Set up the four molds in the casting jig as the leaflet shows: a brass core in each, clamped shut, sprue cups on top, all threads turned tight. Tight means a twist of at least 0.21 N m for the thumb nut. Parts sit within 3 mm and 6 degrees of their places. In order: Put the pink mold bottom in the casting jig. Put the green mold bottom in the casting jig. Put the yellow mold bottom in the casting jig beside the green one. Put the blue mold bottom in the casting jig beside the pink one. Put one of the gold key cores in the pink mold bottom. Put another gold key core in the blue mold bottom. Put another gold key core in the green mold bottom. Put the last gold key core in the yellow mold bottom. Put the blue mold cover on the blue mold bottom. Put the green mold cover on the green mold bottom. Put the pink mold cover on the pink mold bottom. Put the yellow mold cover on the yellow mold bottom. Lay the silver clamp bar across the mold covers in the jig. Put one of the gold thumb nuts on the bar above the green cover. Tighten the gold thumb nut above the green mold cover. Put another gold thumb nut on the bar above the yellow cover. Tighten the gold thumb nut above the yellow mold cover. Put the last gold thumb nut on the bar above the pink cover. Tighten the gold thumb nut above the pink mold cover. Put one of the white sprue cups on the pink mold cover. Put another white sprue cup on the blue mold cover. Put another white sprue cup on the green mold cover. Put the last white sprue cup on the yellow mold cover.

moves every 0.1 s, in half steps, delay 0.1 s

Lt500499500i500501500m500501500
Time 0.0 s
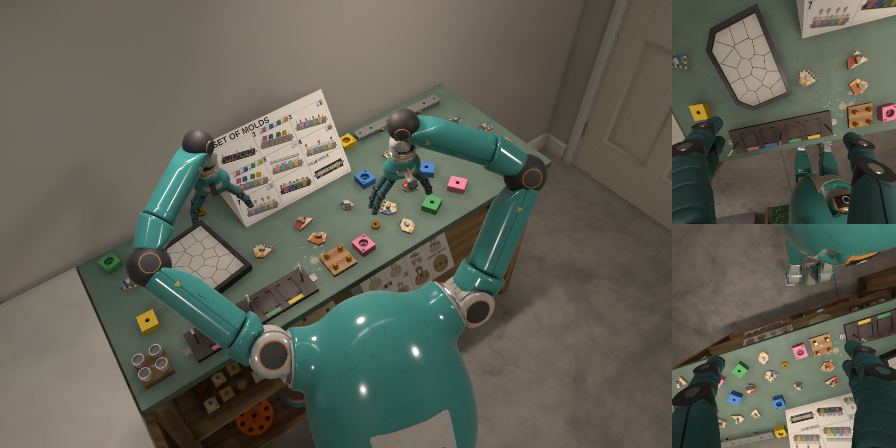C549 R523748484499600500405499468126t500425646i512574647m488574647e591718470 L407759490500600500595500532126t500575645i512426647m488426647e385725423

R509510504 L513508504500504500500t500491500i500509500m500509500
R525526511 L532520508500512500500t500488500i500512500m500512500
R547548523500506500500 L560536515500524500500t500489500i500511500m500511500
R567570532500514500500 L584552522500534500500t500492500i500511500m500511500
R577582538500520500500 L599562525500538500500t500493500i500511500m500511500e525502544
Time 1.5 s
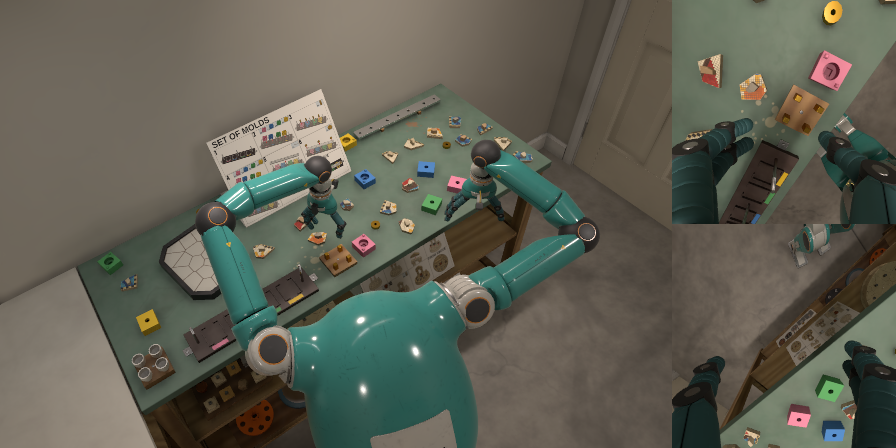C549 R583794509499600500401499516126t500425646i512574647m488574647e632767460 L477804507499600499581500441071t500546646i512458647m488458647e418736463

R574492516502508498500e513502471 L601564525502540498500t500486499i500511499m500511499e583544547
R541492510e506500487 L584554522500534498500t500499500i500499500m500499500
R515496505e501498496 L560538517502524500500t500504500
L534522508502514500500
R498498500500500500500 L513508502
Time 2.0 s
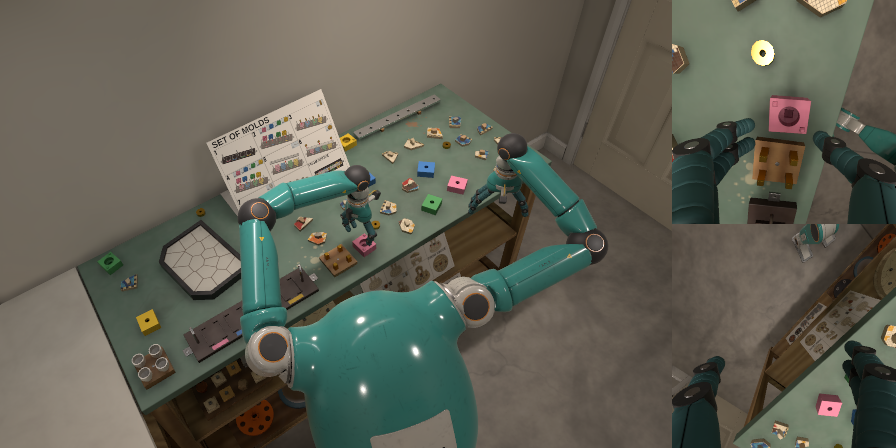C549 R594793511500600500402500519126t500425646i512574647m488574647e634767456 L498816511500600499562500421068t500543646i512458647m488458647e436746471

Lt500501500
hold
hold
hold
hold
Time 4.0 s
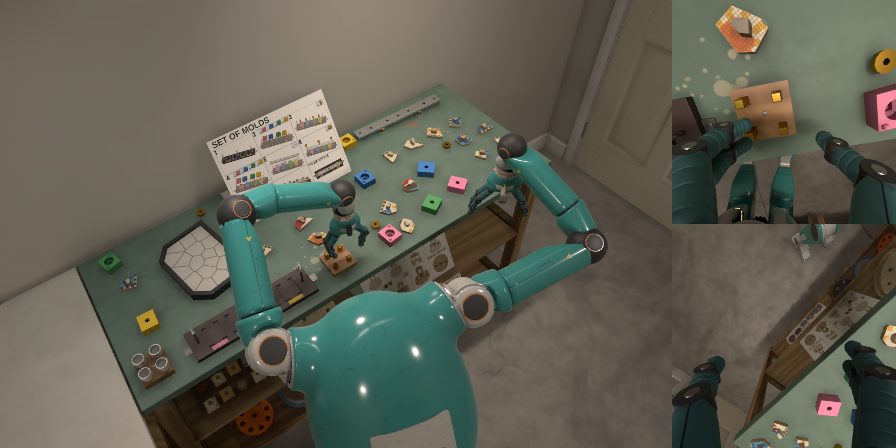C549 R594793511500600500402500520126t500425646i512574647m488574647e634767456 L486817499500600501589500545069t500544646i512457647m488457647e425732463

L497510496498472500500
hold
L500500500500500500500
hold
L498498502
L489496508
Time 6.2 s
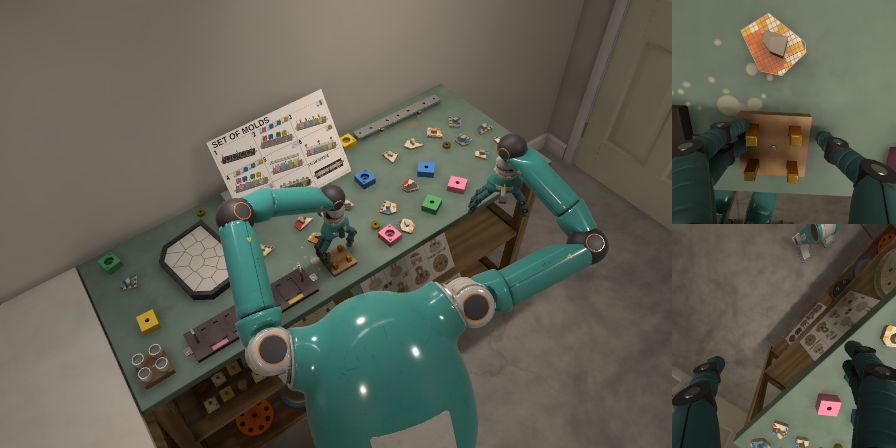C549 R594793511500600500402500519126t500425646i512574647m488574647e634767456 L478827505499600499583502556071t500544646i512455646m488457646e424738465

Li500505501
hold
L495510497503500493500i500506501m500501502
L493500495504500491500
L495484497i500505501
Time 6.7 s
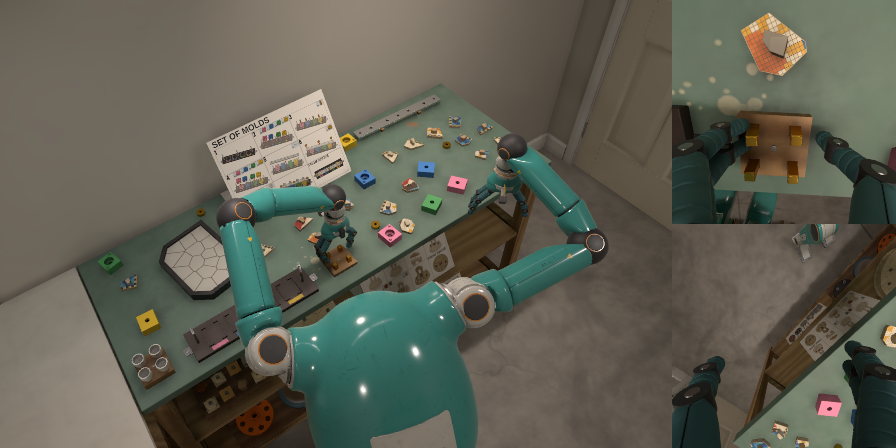C549 R594793511500600500402500520126t500425646i512574647m488574647e634767456 L478827505499600499583501556069t500544646i512456646m488459646e422737465

L498466498i500504501m500498501
L500454498m500499500
L502460500502502500500i500498500m500499499
L520478508502520500500
L540496517500540500500i500497499m500500499
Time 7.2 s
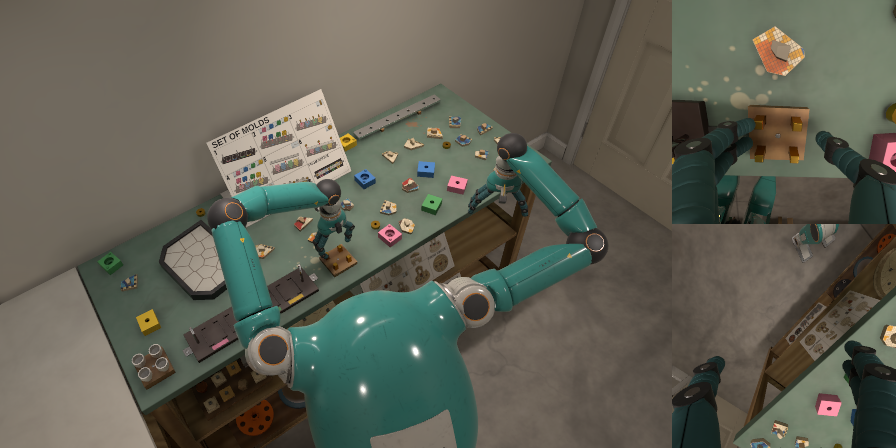C549 R594793511500600500402500519126t500425646i512574647m488574647e634767456 L478818505502600501585498553068t500544646i512460647m488457647e421734463

L555504522500556502500e546522526
L568502525502566502500e556524526
L572500524500570500500i500499500e560530527
L570500525500572500500
L571500527502572500500
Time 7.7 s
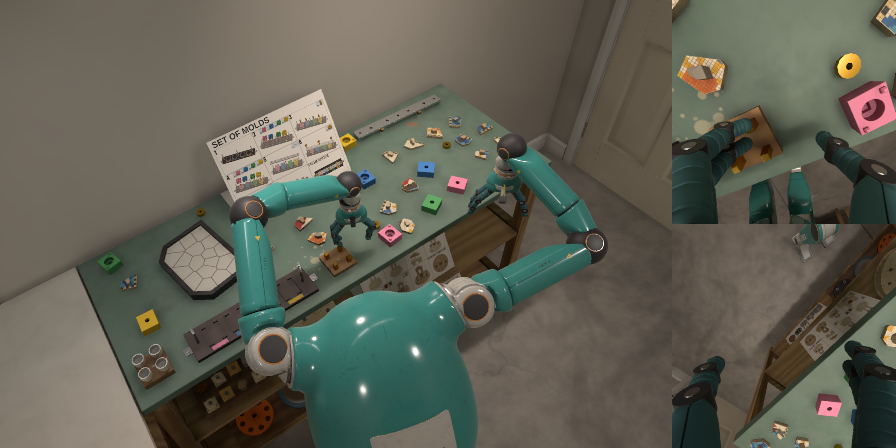C549 R594793511500600500402500520126t500425646i512574647m488574647e634767456 L495818511502600500600498497069t500544646i512457647m488457646e436742470

L571502527502572502500
L573500526502572502500
L570500525502568500500
L562500522502562500500
L546500517502548500500
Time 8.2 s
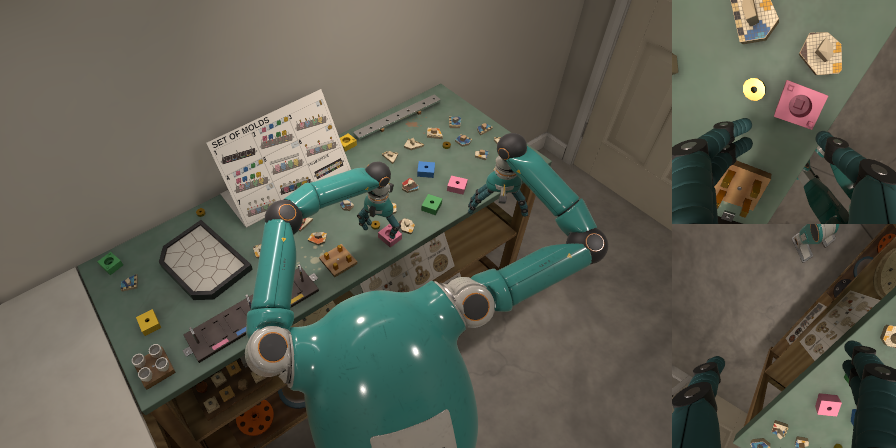C549 R594793511500600500402500520126t500425646i512574647m488574647e634767456 L515818518502600500577499436069t500544646i512457647m488457646e456752473

L526500509502528500500
hold
hold
hold
L498512502t500499500i500501500m500501500
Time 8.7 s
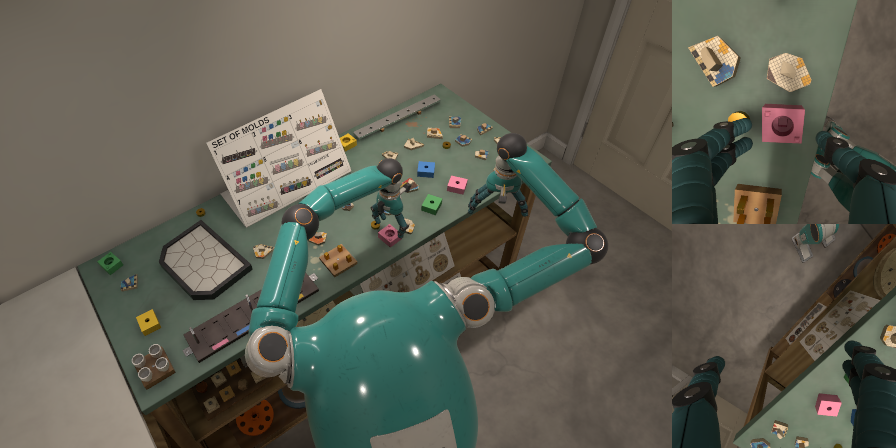C549 R594793511500600500402500519126t500425646i512574647m488574647e634767456 L519818520502600501564500423069t500544646i512457647m488457646e460753472

L499524504t500493500i500506500m500506500
L500532502498500502500t500497500i500503500m500503500
L500536502t500494499i500505500m500505500
L500534502500500502500t500486498i500511499m500511499
L500526500t500500499i500501500m500501500
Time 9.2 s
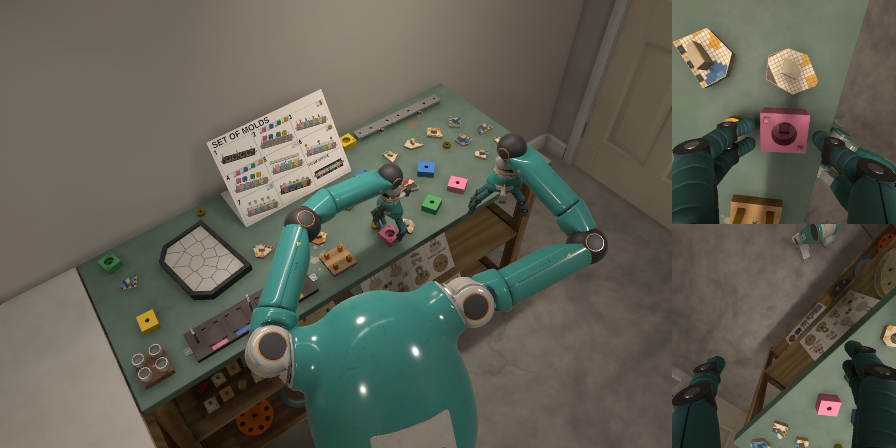C549 R594793511500600500402500520126t500425646i512574647m488574647e634767456 L519825520501600500564500423059t500538645i512462647m488462646e461758473

L500516500t500504500m500498500
Lt500506501i500496501m500496501
Li500498500m500498500
Lt500501500
Lt500496500i500504500m500504500
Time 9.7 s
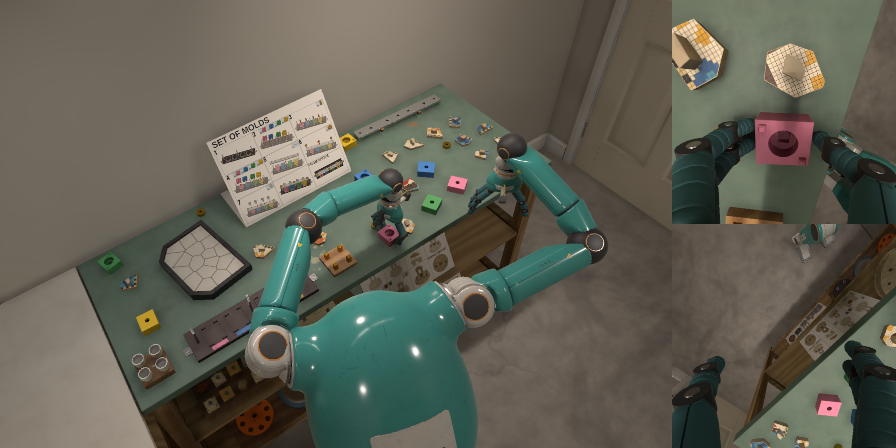C549 R594793511500600500402500520126t500425646i512574647m488574647e634767456 L519828520500600501564500423061t500540645i512462647m488462647e461759473

Lt500488500i500512500m500512500
Lt500488500i500512500m500512500
Lt500499500i500500499m500500499
Lt500491497i500506498m500506498
L500500498t500480494i500514496m500513496
Lt500473491i500520495m500520495
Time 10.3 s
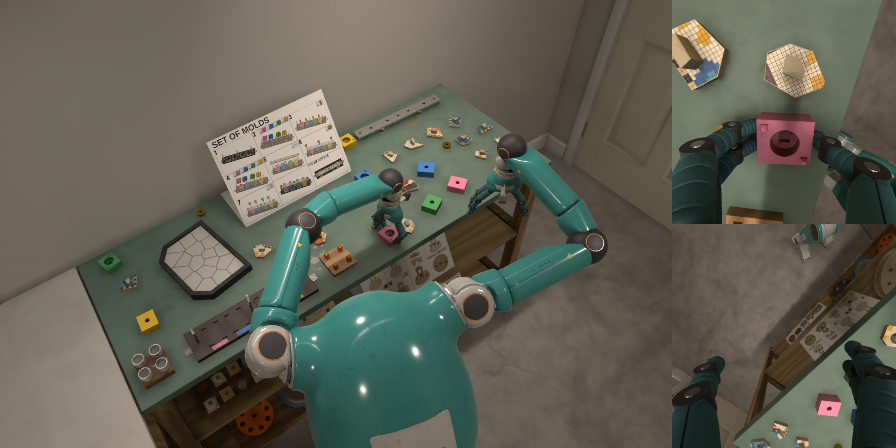C549 R594793511500600500402500520126t500425646i512574647m488574647e634767456 L519828520500600501564500423052t500535645i512466646m488466646e461759473

Lt500475493
Lt500474492i500522495m500522495
hold
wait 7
Re499506504
hold
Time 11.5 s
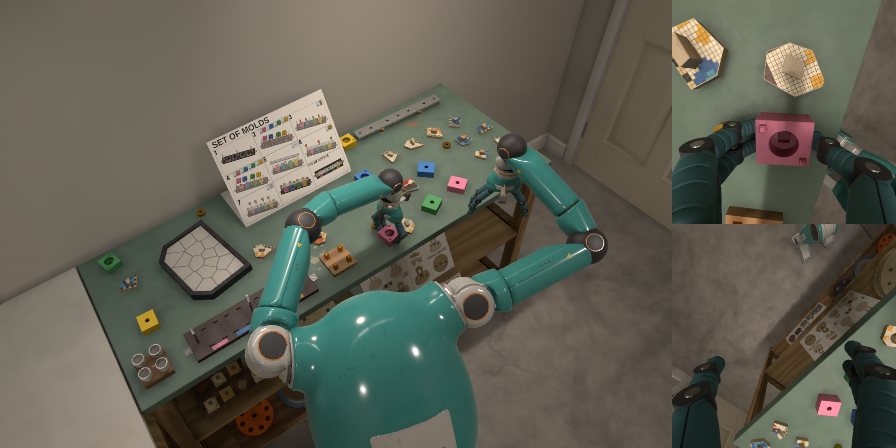C549 R594793511500600500402500519126t500425646i512574647m488574647e634768457 L519828520500600501564500423050t500534645i512467646m488467646e461759473

hold
hold
L500478500
L500450500
L498420500e506452489
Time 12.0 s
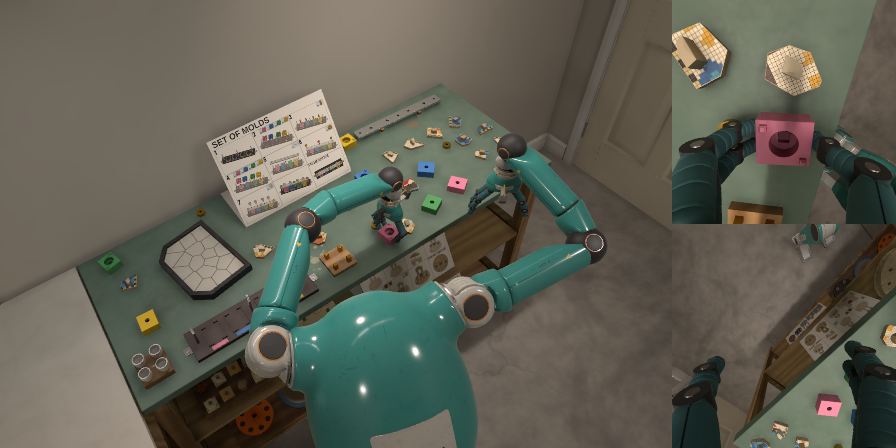C549 R594793511500600500402500520126t500425646i512574647m488574647e634768457 L519823520500600501564500423050t500534645i512467646m488467646e461757473

L493400495e502444487
L476406482498502500500e471444487
L453424469
L428450455
L411476442500502500500
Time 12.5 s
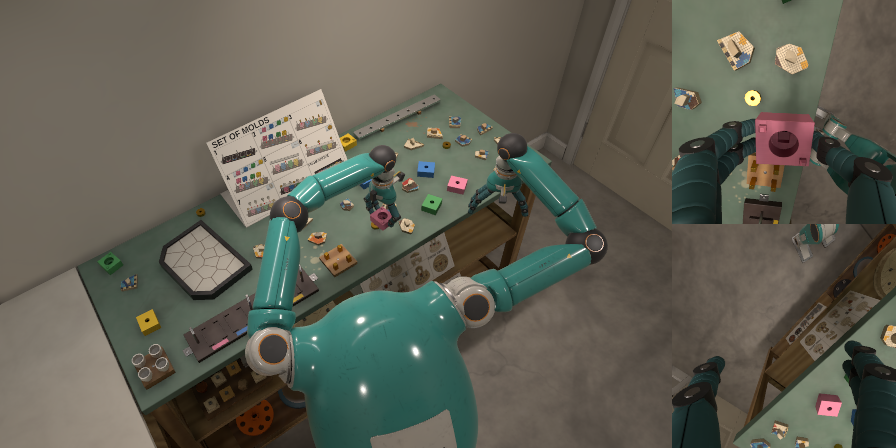C549 R594793511500600500402500520126t500425646i512574647m488574647e634768457 L509801514500600501563500423050t500534645i512467646m488467646e448741470

L402490436
L399496434498502500500
L399498434e390478461
L399500434498502500500e395480452
L399498434
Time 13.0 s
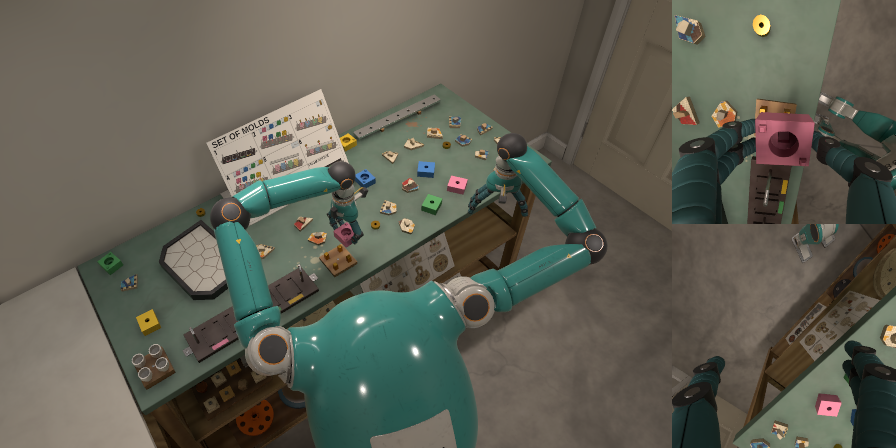C549 R594793511500600500402500520126t500425646i512574647m488574647e634768457 L482799496500600501562501421050t500534645i512467646m488467646e416733460

L399498434498502500500
L401498434
L401498434498502500500e412502424
L399500434e413506413
L399498434498502500500e421514408
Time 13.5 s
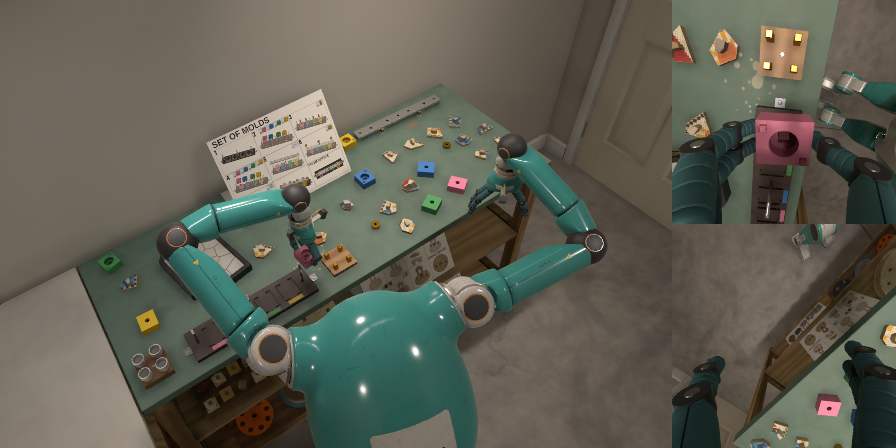C549 R594793511500600500402500520126t500425646i512574647m488574647e634768457 L454798478501600501561501421050t500534645i512467646m488467646e389734440

L397498433e427520398
L399498434498502500500e434526391
L399498434e443532385
L402496436498502502500e454532383
L400496436498504502500e465536376
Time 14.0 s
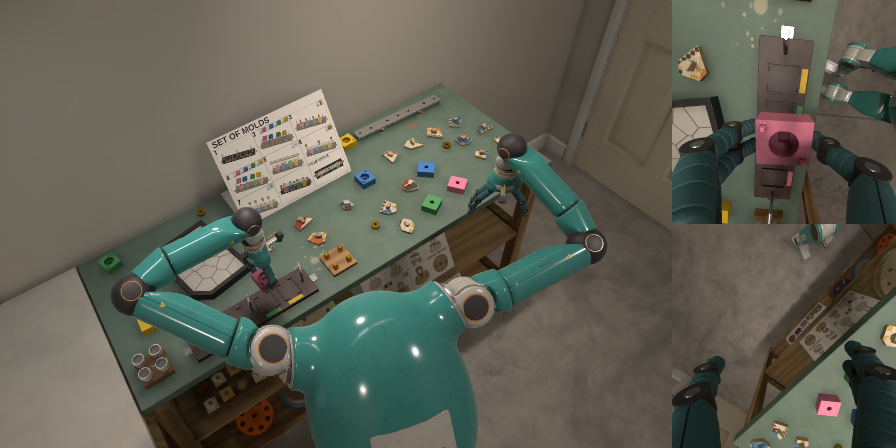C549 R594793511500600500402500520126t500425646i512574647m488574647e634768457 L426798460500600501559500419050t500534645i512467646m488467646e371742408

L400498436
L400498436
L402502436498502500500
L413522444
L432544456
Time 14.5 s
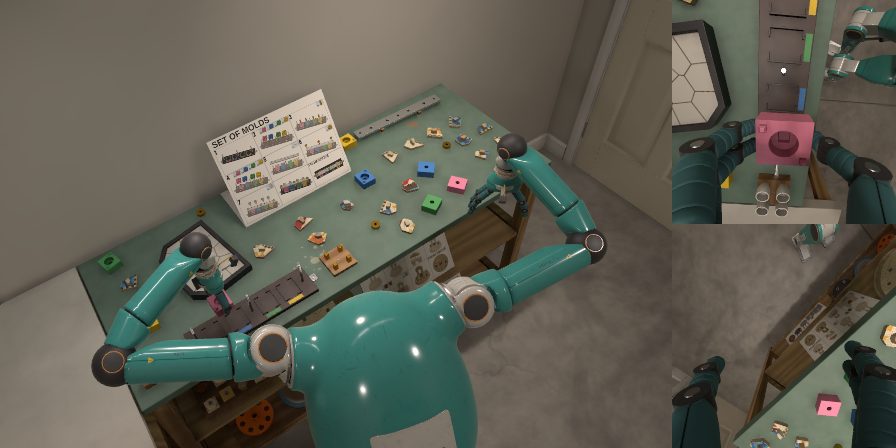C549 R594793511500600500402500520126t500425646i512574647m488574647e634768457 L399800442501600500558500418050t500534645i512467646m488467646e368754375

L458570476498502502500
L482586489e505514475
L493578497
L498556500
L500528500
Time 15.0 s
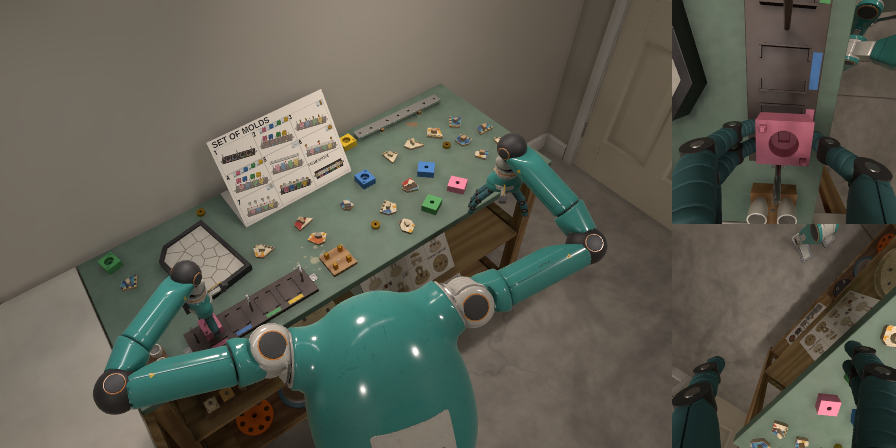C549 R594793511500600500402500520126t500425646i512574647m488574647e634768457 L393819439500600499557500418050t500534645i512467646m488467646e370757368

hold
hold
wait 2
L500500500
L500504500502502500500
L498508502
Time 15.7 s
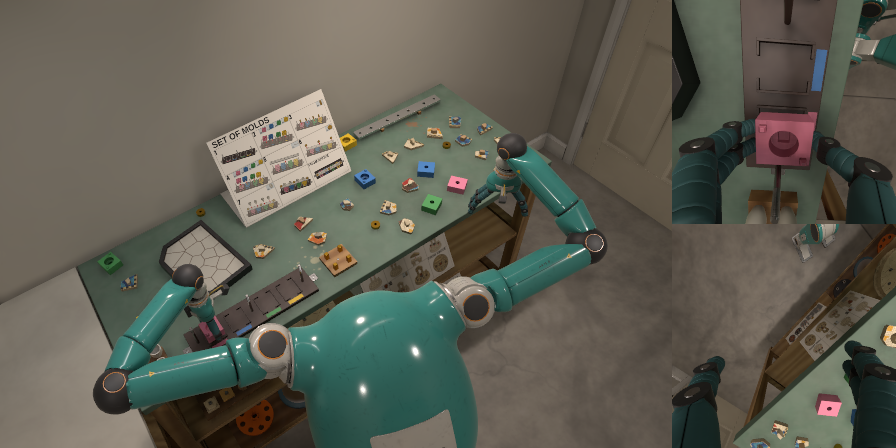C549 R594793511500600500402500520126t500425646i512574647m488574647e634768457 L393820439500600500556500417050t500534645i512467646m488467646e370757367

L498510502502502500500
L498510502
L500510500502500500500
L500510500
L500510500
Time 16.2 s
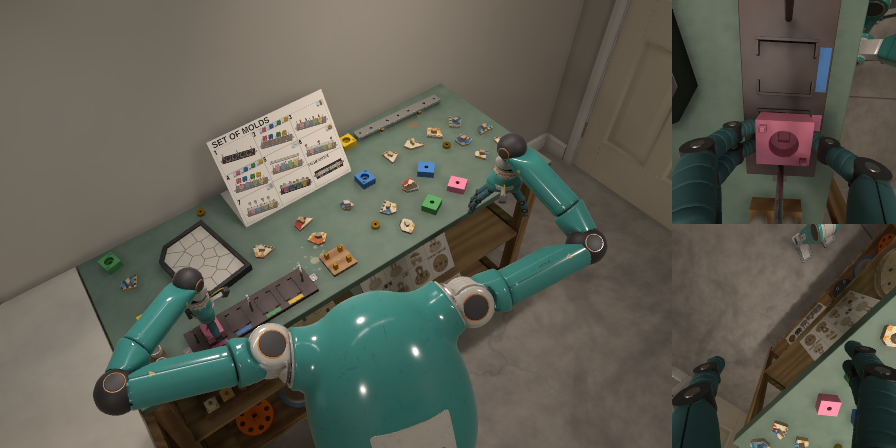C549 R594793511500600500402500520126t500425646i512574647m488574647e634768457 L393823439500600502556501417050t500534645i512467646m488467646e370757367

L500508500
L502510500
L502508500
L500506498
hold
